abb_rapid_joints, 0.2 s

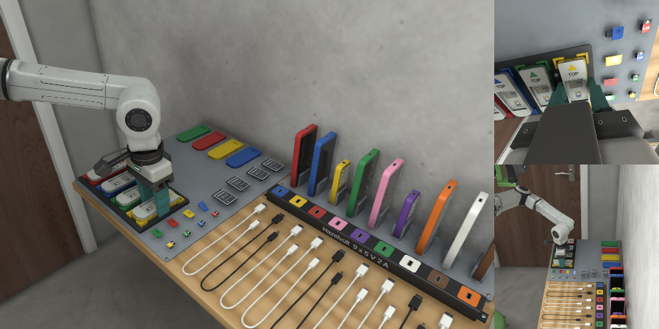R joints -79 72 111 109 -66 -77 -36, 671 125 20, 0 0 -100, 0 -100 0, 44. Torso joints 509. Base. Camera 364 -412 544, 61 54 -58, 67 -74 2
MoveAbsJ [-79.1,72.0,110.5,109.0,-65.7,-77.4,-36.1], vmax, fine, tool0;
g_MoveTo 44.2;
Set_torso [509.1];
Set_base [0.0,0.0,0.0];

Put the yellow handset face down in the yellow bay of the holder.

MoveAbsJ [-79.0,71.9,110.7,108.8,-65.5,-77.3,-36.1], vmax, fine, tool0;
g_MoveTo 54.2;
Set_base [0.1,0.0,0.0];
